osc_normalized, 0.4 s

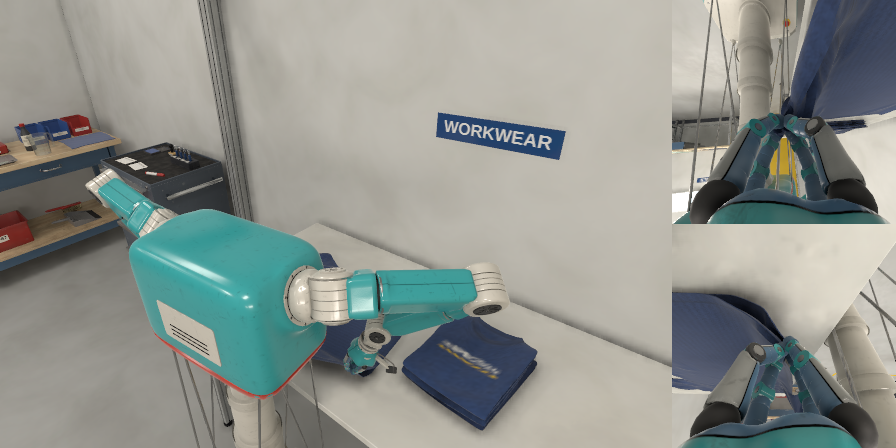R 209 -210 87, 1 39 -92, -70 66 27, 0, tips 0 -2 121, 8 0 128, 0 11 127, -6 0 127. L 132 295 131, 0 -66 -75, 79 46 -40, 1, tips 0 7 123, 6 0 124, 0 -8 125, -10 0 123. Base. Camera -490 -671 1014, 71 51 -48, 56 -83 -4

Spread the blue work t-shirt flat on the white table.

[0.071, -0.006, 0.028, 0.000, 0.000, 0.000, 1.00, 0.000, 0.000, 0.000, 0.000, 0.000, 0.000, 0.000, 0.000, 0.000, 0.000, 0.000, 0.000, 0.122, 0.002, 0.087, 0.026, -0.019, -0.029, 1.00, 0.000, 0.000, 0.000, 0.000, 0.000, 0.000, 0.000, 0.000, 0.000, 0.000, 0.000, 0.000, 0.000, 0.000, 0.000]
